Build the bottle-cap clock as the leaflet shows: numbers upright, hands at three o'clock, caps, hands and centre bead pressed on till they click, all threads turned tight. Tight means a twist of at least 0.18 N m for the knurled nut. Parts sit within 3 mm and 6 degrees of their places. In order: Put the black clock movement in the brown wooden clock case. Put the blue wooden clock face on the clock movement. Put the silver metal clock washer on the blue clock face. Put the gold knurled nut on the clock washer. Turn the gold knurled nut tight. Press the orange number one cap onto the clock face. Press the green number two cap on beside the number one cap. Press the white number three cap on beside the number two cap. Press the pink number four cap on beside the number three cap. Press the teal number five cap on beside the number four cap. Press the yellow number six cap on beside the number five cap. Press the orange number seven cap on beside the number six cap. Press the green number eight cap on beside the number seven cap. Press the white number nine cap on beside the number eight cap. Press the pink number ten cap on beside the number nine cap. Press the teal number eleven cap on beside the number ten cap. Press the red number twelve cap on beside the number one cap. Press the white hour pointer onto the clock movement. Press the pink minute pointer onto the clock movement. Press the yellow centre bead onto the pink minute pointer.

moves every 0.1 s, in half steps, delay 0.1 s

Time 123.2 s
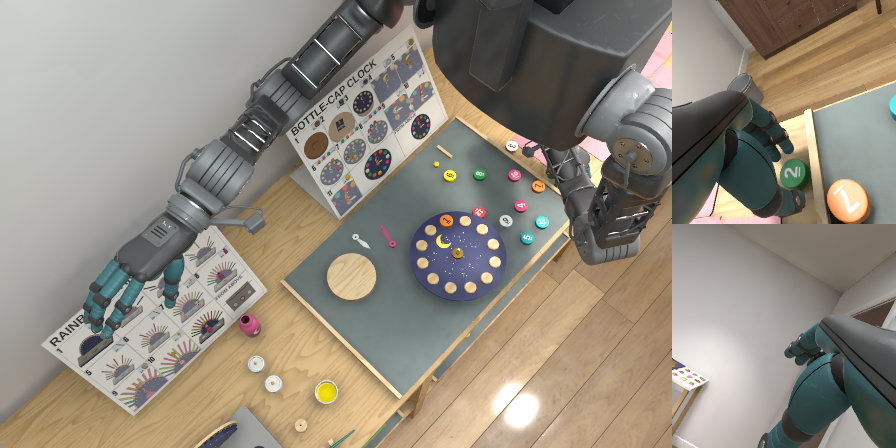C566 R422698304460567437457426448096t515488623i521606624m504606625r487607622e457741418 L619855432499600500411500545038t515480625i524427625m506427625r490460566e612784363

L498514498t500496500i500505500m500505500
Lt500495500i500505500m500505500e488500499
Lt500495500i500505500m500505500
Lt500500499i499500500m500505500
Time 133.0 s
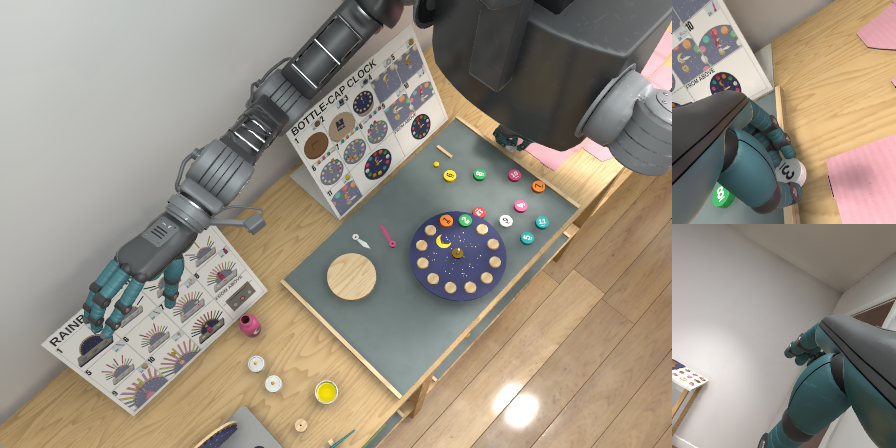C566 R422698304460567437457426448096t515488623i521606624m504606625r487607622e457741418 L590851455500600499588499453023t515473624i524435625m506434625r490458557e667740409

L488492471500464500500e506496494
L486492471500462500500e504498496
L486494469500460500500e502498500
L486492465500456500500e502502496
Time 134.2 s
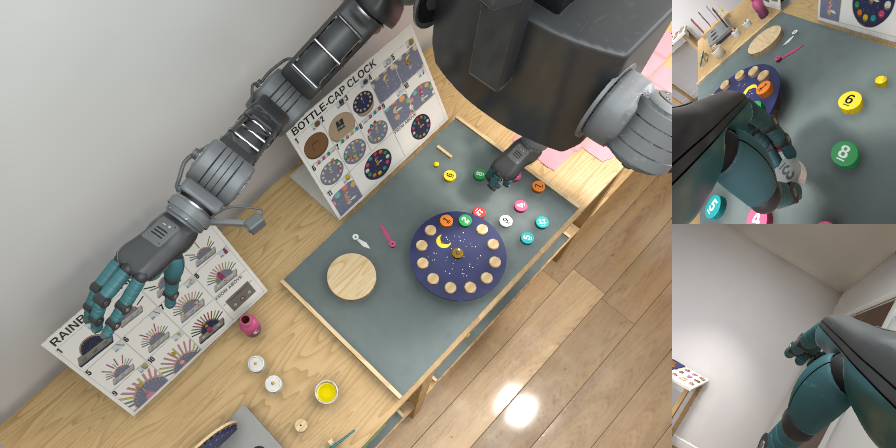C566 R422698304460567437457426448096t515488623i521606624m504606625r487607622e457742418 L578844425500600500569501572023t515473624i524435625m506434625r490457556e661755398

L472488437500418498500e463506554
L474490435500418498500e456522535
L474490435500420498500e448546503
L472488433500420498500e444546501
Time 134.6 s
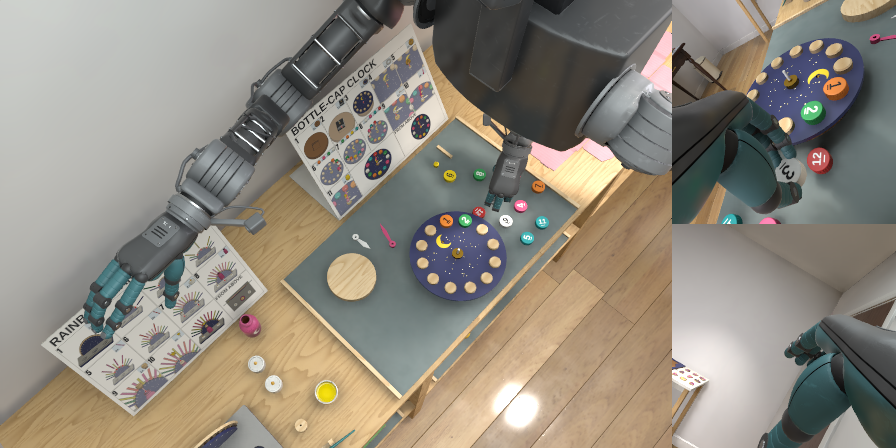C566 R422698304460567437457426448096t515488623i521606624m504606625r487607622e457741418 L572842411500600500516500599023t515473624i524435625m506434625r490457556e653760404

L472490435500420498500e439530525
L475494443500426498500
L482510459500448500500
L491524476500470500500
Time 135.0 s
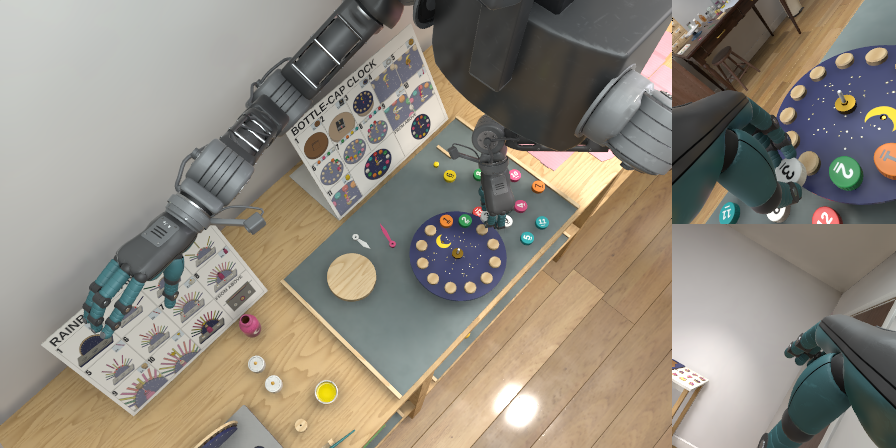C566 R422698304460567437457426448096t515488623i521606624m504606625r487607622e457741418 L567840399501600500463500593023t515473624i524435625m506434625r490457556e642764410

L497520490
hold
hold
hold
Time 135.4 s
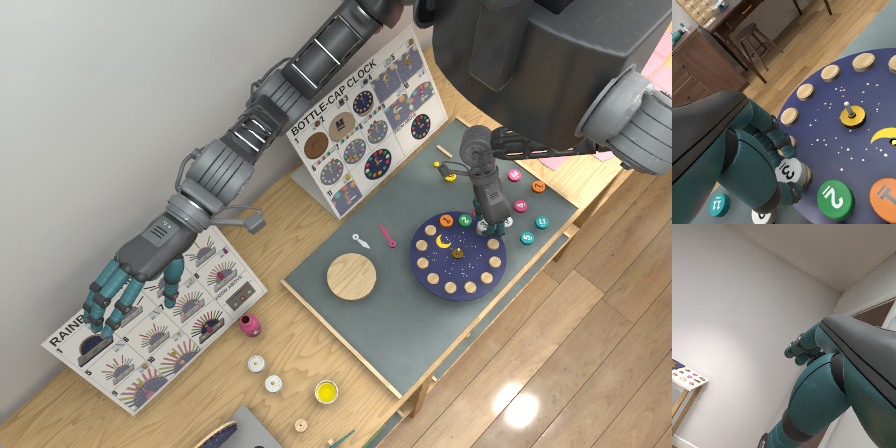C566 R422698304460567437457426448096t515488623i521606624m504606625r487607622e457741418 L566843397501600500455500589023t515473624i524435625m506435625r490457556e640765411

L498500500
L496500496500504500500
L496504496
L498508498
L500510500
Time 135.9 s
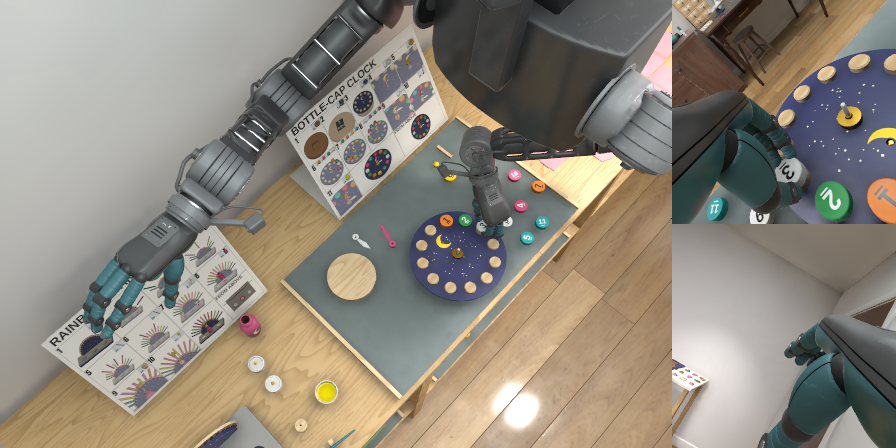C566 R422698304460567437457426448096t515488623i521606624m504606625r487607622e457741418 L566844396501600500457500590023t515473624i524435625m506435625r490457556e639765410

L500510500
L502512500
L500512500
L500512500
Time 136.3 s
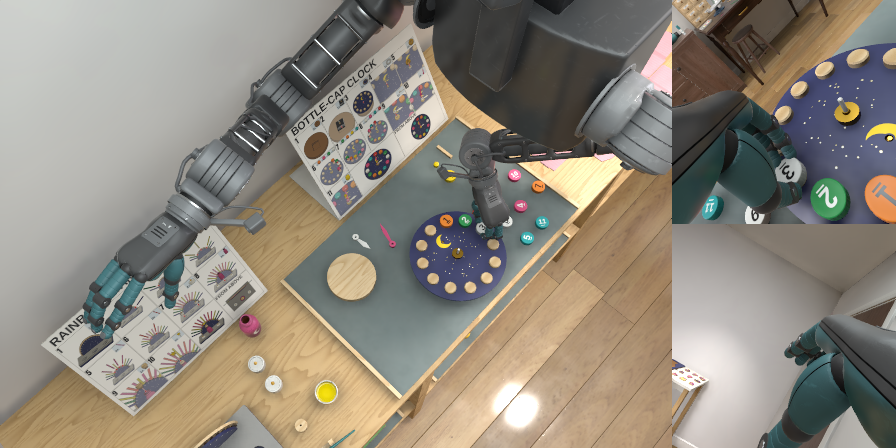C566 R422698304460567437457426448096t515488623i521606624m504606625r487607622e457741418 L566846396501600500457500590023t515473624i524435625m506435625r490457556e639766410

L500510500
L502512500
L502514500
L500514500
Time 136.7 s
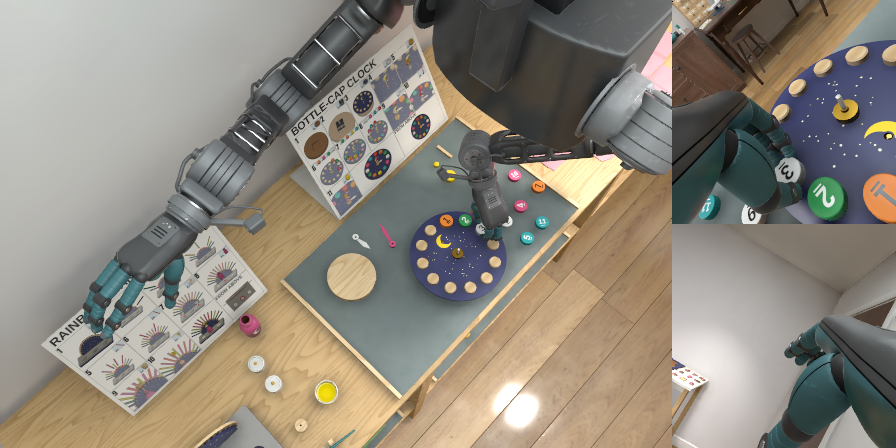C566 R422698304460567437457426448096t515488623i521606624m504606625r487607622e457741418 L566847396501600500457500590023t514473624i524435625m506435624r490457556e638766410

hold
L500508500
L502502500
L502500500
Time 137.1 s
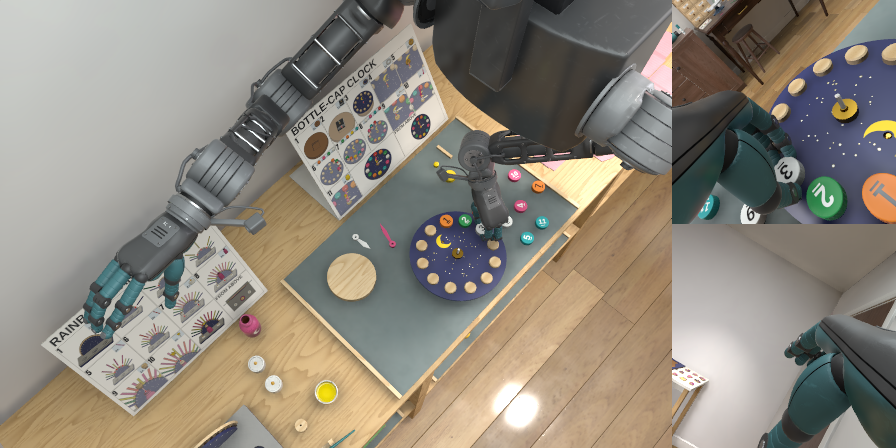C566 R422698304460567437457426448096t515488623i521606624m504606625r487607622e457741418 L565848396501600500457500590023t514473624i524435625m506434624r490457556e638766410

L502498500
L500498500t503470489i497516494
L500498500
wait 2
L500498502t502479494i498511497m500509497
L502494502500502500500t500494499i499503499m500503499
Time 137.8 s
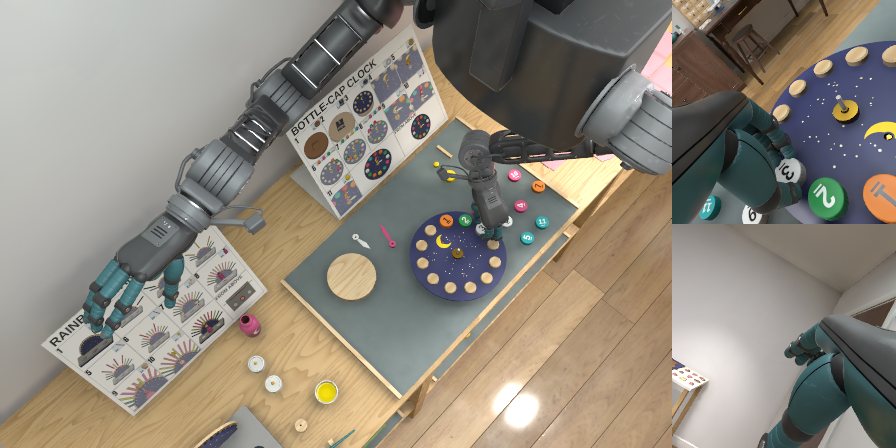C566 R422698304460567437457426448096t515488623i521606624m504606625r487607622e457741418 L566847396501600500457500590023t514473624i524435625m506435624r490457556e638766410

L508482508500510500500t500501500i500499500m500499500
L521472515500522500500t500503500i500497500m500497500
L542482530500546500500t499506500i500496500m500495500e565488452
L558498541500568500500t500510500i500490500m500490500r500502505e577494411
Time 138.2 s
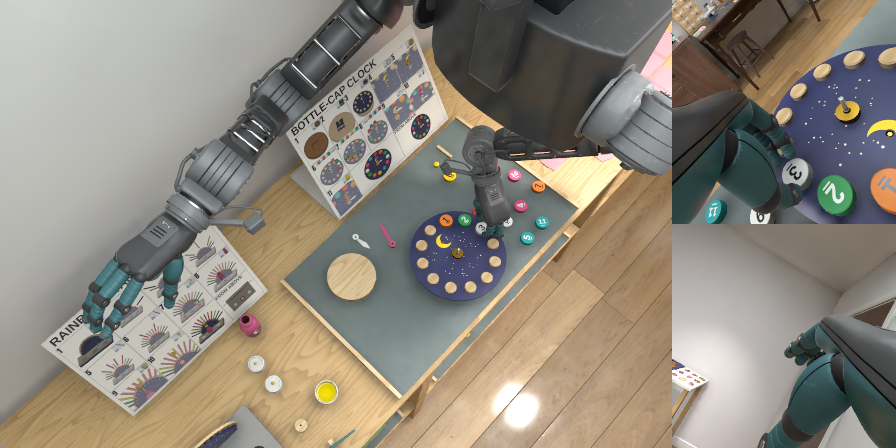C566 R421698304460567437457426448096t515488623i521606624m504606625r487607622e457741418 L567844398501600500464500593026t514474624i524433625m506433625r490457556e642764409

L569514544500578500500r500503506e574492400
L569522548500580500500t501504500i500494500r500502506e563484410
L567526550500580500500m501498501r500500505e552482421
L565524548500576500500r500500504e542482428
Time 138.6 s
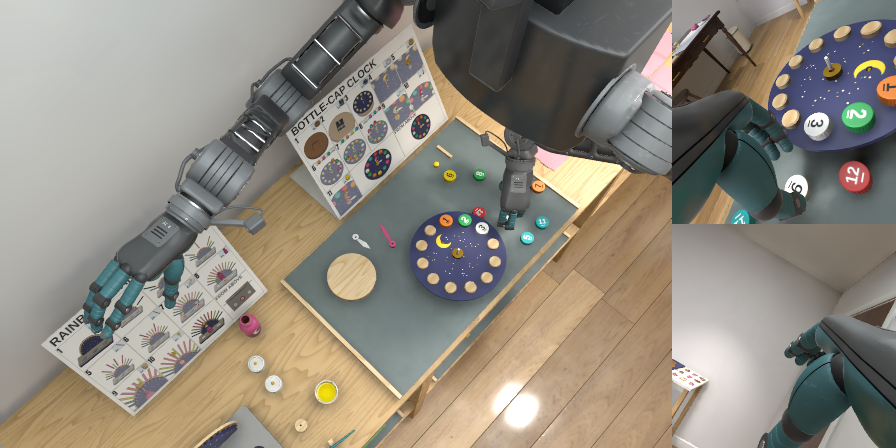C566 R422698304460567437457426448096t515488623i521606624m504606625r487607622e457741418 L582846408501600499523501597045t515484624i524423625m506424625r490460562e659761387

L554518537500560500500e529486442
L538512526502542502500
L517508513502522500500
L506504504500508500500
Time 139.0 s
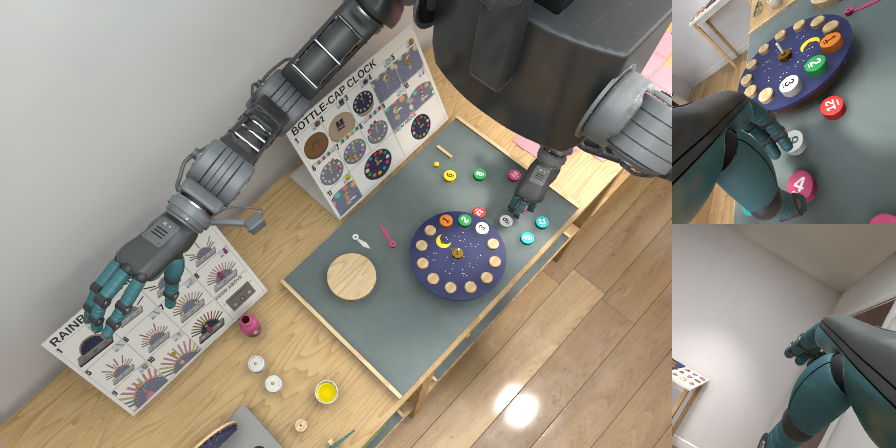C566 R422698304460567437457426448096t515488623i521606624m504606625r487607622e457741418 L592850415500600499559501581046t515484624i524423625m507423626r490460566e663759378

hold
hold
L500512500t500494500i500505500m500506500
L498526502
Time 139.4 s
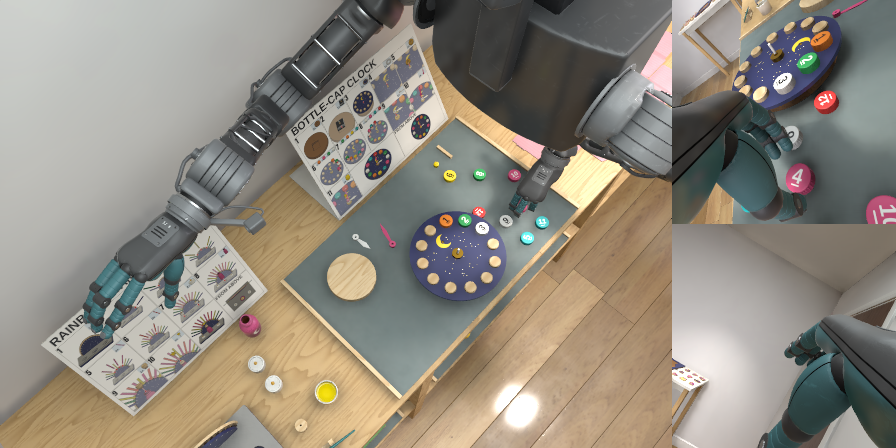C566 R422698304460567437457426448096t515488623i521606624m504606625r487607622e457741418 L592850415500600499560501580046t515484624i524423625m507423626r490460566e663759378

L498528500i500505500m500506500
L500522500t500495500i500505500m500506500
L500512498t500496500i500505500m500506500
L498504500t500496500i500505500m500506500
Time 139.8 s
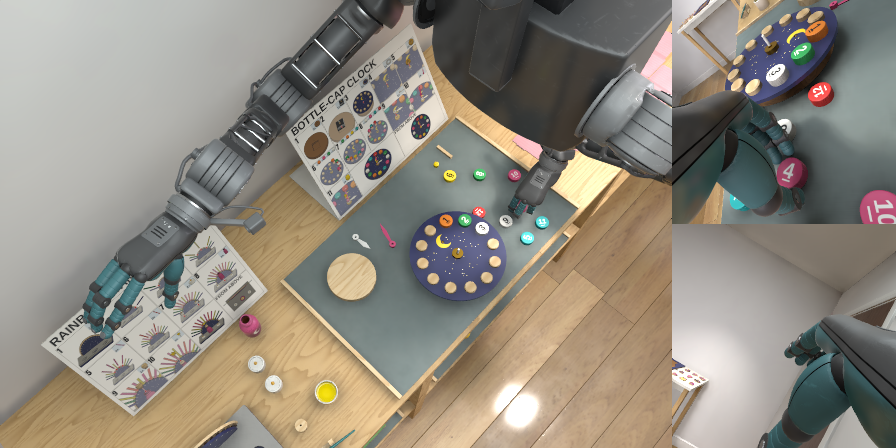C566 R422698304460567437457426448096t515488623i521606624m504606625r487607622e457741418 L592855415500600499560501580031t515477625i524430625m507432626r490460566e661761379

L500502500t500500499i500505500m500503500
Li500505500m500500499
Lt500494499i499502499m500504498
Lt502481496i499506498m499509497r500499498
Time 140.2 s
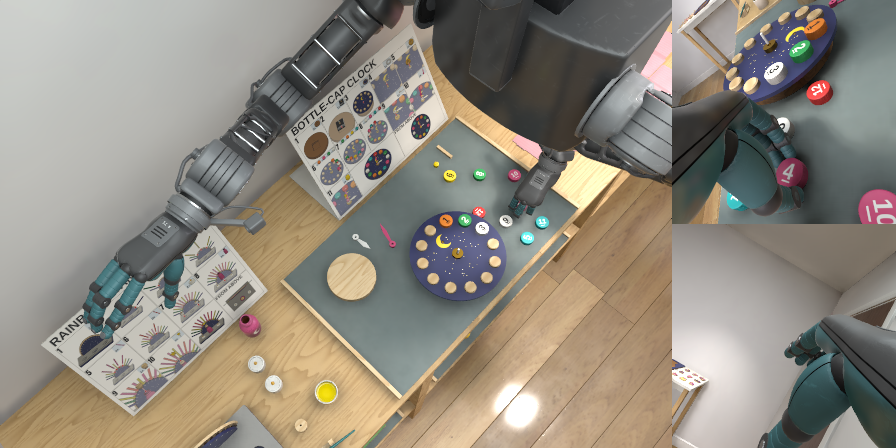C566 R422698304460567437457426448096t515488623i521606624m504606625r487607622e457741418 L592855415500600499560501580028t515477624i524435626m507434625r490460566e661761379

L500500500t503475493i498509497m499512496r500500497
Li499510497r500500497
Lt502478494r500500497
L498498498500502500500r500500497
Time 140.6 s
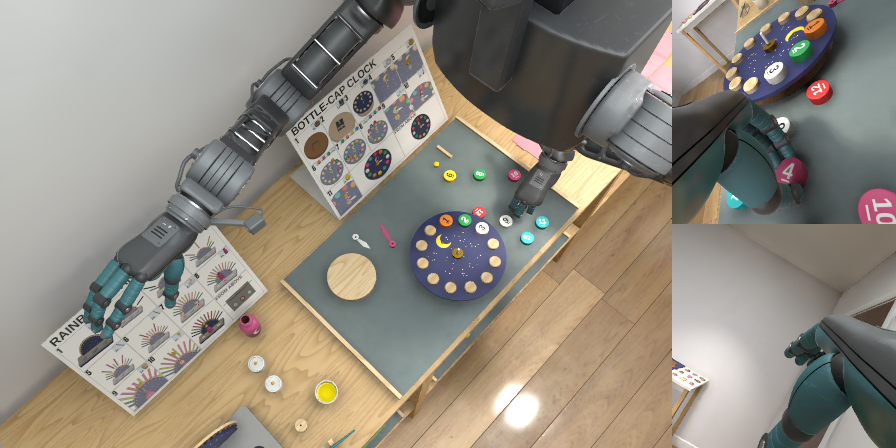C566 R422698304460567437457426448096t515488623i521606624m504606625r487607622e457741418 L592855415500600499560501580024t515474624i524435625m506436625r490460563e661761379

L493484490500508500500
L487470481500518500500r500499497
L471462456500540500500
L454464434500562500500
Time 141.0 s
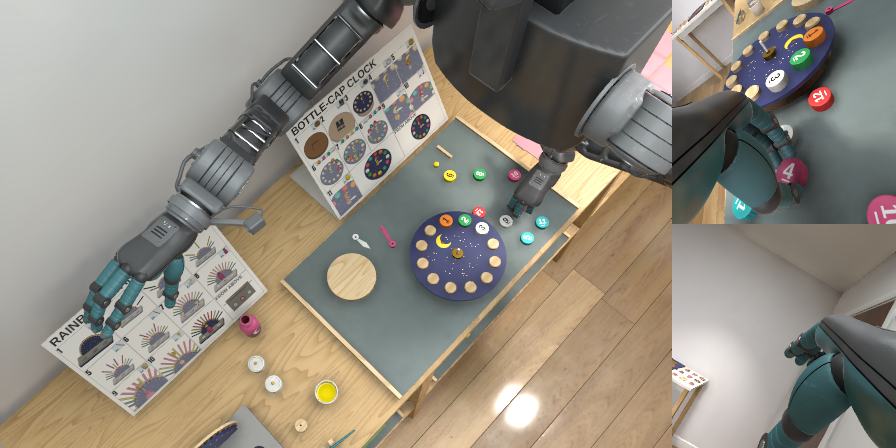C566 R422698304460567437457426448096t515488623i521606624m504606625r487607622e457741418 L590851412500600499567501574024t515474624i524435625m506436625r490459559e664759371

L445464419500574500500t502477493i498511497m500512495r500499498
L443466419502576500500e493478370
L443468421502574500500t502474491i498513496m500513494r500499498e481474371
L448474425500570500500t502472490i498514496m499515494r500499499e473474383
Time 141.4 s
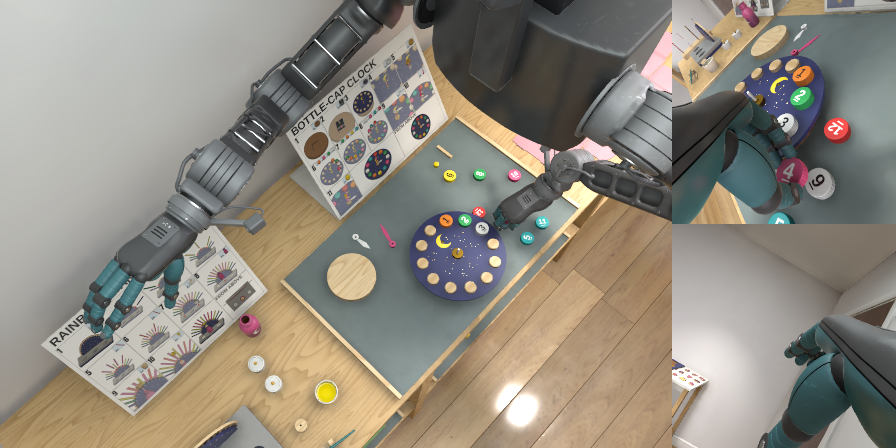C566 R422698304460567437457426448096t515488623i521606624m504606625r487607622e457741418 L578844396501600499595500530024t515474624i524435625m506436625r490458557e662755346

L461492446500552502500t503470489i497515495m499515493
L476512469500532502500
L491516488
L498508496500504500500t502478493i498511496m500512495
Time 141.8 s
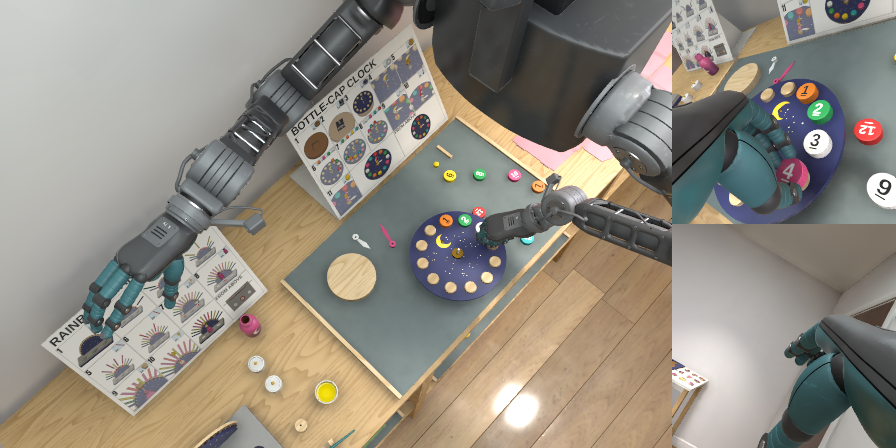C566 R422698304460567437457426448096t515488623i521606624m504606625r487607622e457741418 L571843386499600498600500497023t514474624i523435625m506436625r490457556e658753334

Lt502480494i499510497
L500500500t502479494
Lm499511495
L498502498500494500500
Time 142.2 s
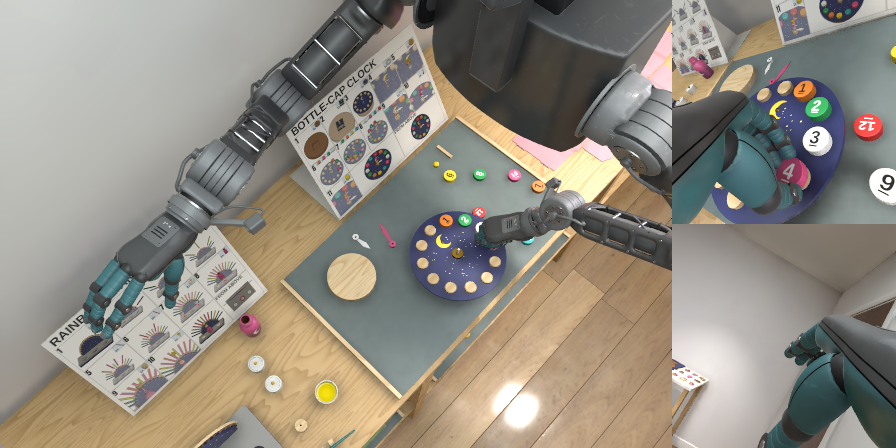C566 R422698304460567437457426448096t515488623i521606624m504606625r487607622e457741418 L571843386500600499600500497024t514474624i524435625m506436625r490457556e658753334

L498506498500490500500
L498510500500492500500
L498512500
L500512500
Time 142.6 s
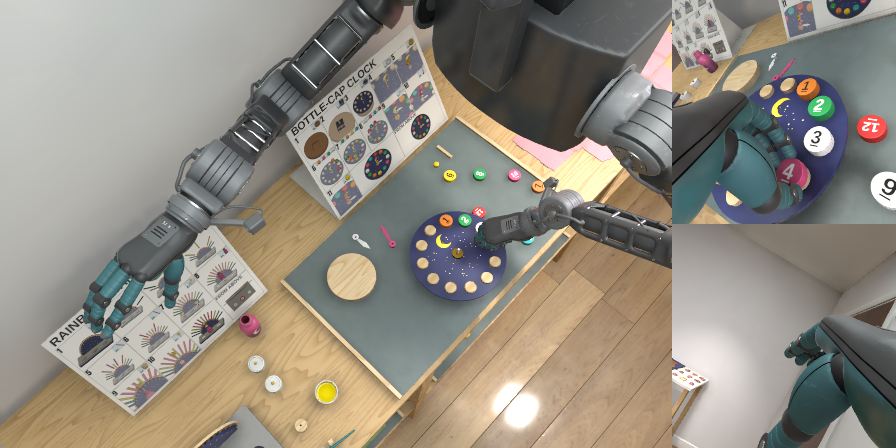C566 R422698304460567437457426448096t515488623i521606624m504606625r487607622e457741418 L570845386500600499600500502024t514474624i524435625m505436625r490457556e658754336

L500512500
L500512500
L500512498
L500514498t503475492i498512496m500512495
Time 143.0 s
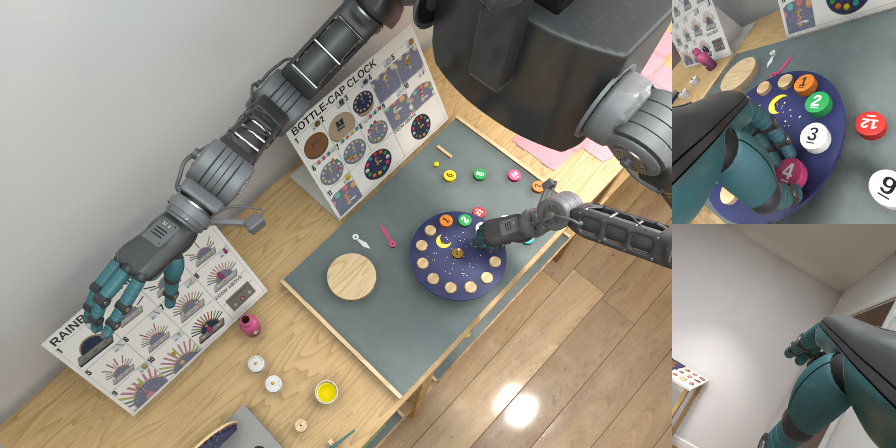C566 R422698304460567437457426448096t515488623i521606624m504606625r487607622e457741418 L570847386499600499600501502024t514474624i524435625m505436625r490457556e657755337

L500514498t503472491i498513496m500513495
Lt504469489i498514495m500515494
hold
L502506498t503469489
L502502500m500514494
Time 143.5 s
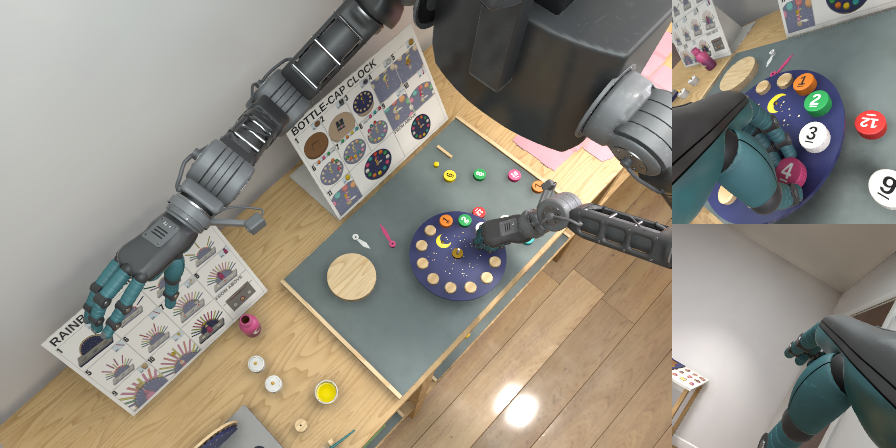C566 R422698304460567437457426448096t515488623i521606624m504606625r487607622e457742418 L570847386499600499600501502023t515475624i524436625m505436625r490457556e657755337

L502500500
L500498500
L500498500
hold
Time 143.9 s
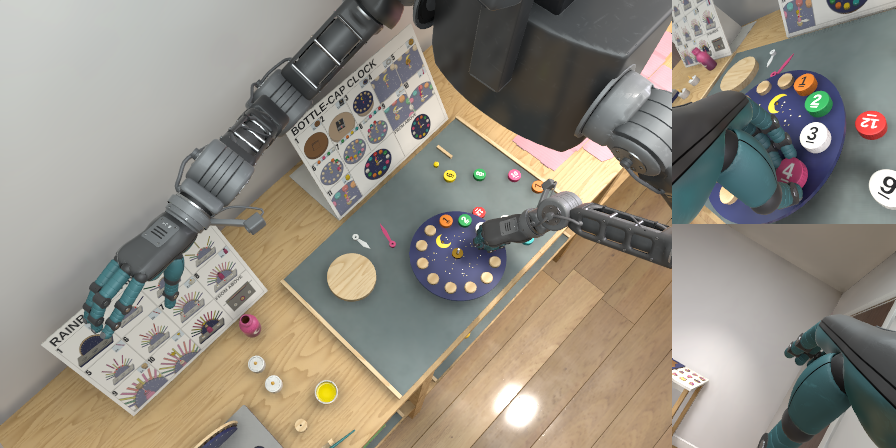C566 R422698304460567437457426448096t515488623i521606624m504606625r487607622e457742418 L570847386500600499600500502023t515474624i524435625m506436625r490457556e658755337

Lt502477493i497511497m500511496
Lt502479494i497510497
Lt501484496i498508498m500508497
Lt500494499i500503499m500503499
L502494500t500501500i501499500m500499500
L504476500t500503500i501497500m500497500
L512460503t500504500i501495500m500496500
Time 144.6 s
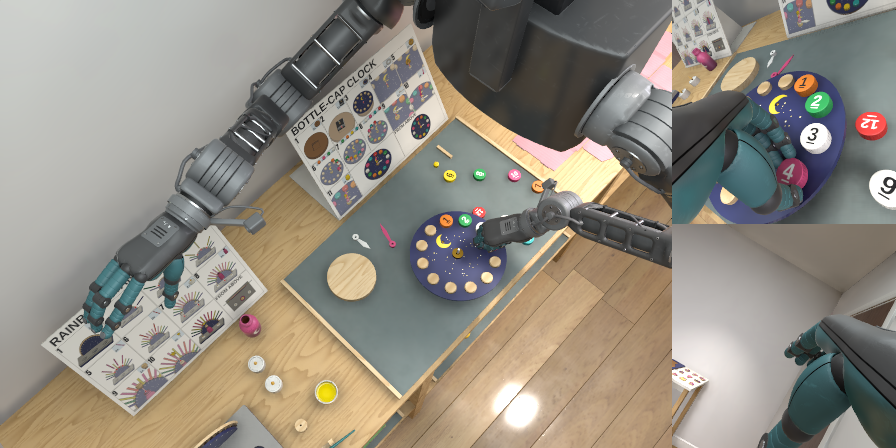C566 R422698304460567437457426448096t515488623i521606624m504606625r487607622e457741418 L570845386500600499600501502027t514476624i524433625m506434625r490457556e658754336

L545468513t500510500i500490500m500489500r500502504
L578488526t501507500r500503506
L596514531r500503507e530464504
L590534529r500501506e521478509
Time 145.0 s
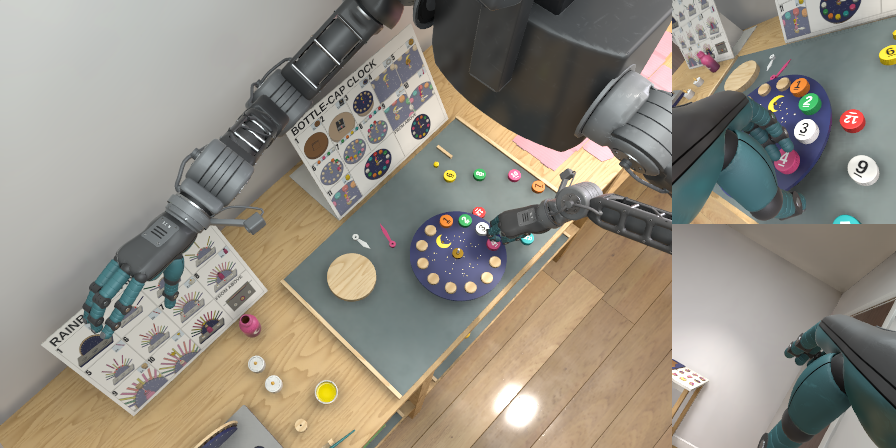C566 R422698304460567437457426448096t515488623i521606624m504606625r487607622e457741418 L584842390500600499600500502045t515484624i524424625m506423626r490460562e664746336

L561544519
L535542512r500499502
L512526503
L502510502r500500501
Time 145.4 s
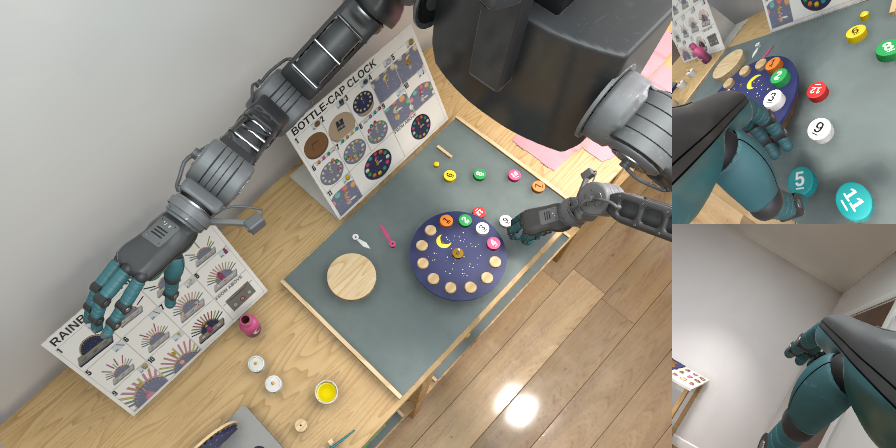C566 R422698304460567437457426448096t515488623i521606624m504606625r487607622e457741418 L593849393499600498600501502046t515484624i524423625m506423626r490460565e665747338

hold
hold
L500512500t500495500i499505500m500505500
L500526500
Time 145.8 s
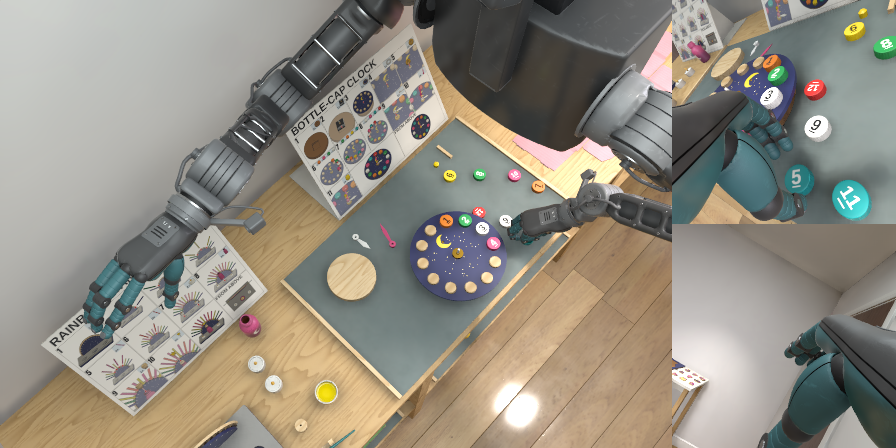C566 R422698304460567437457426448096t515488623i521606624m504606625r487607622e457741418 L593850393500600499600500502046t515484624i524423625m506423626r490460566e665747339

L500528500t500495500m500505500
L500522500t500496500i500504500m500505500
Lt500496500i500504500m500505500
L500506500t500496500i500504500m500505500
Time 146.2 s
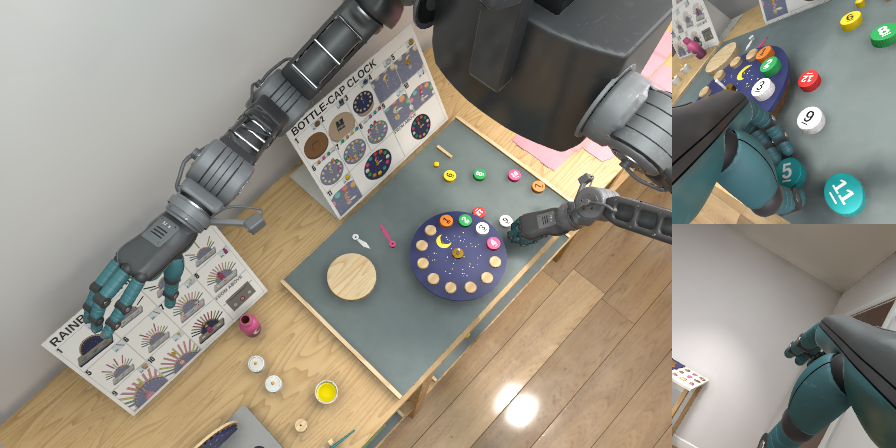C566 R422698304460567437457426448096t515488623i521606624m504606625r487607622e457741418 L593855393500600499600500502032t515478624i523430625m506431626r490460566e664749341

Lt500496500i500504500m500505500
Lt500495500i500504500m500501500
Lt499500500i500504501
Lt500498499i501500500m500502499
Lt501487496i499505498m500508497r500500498
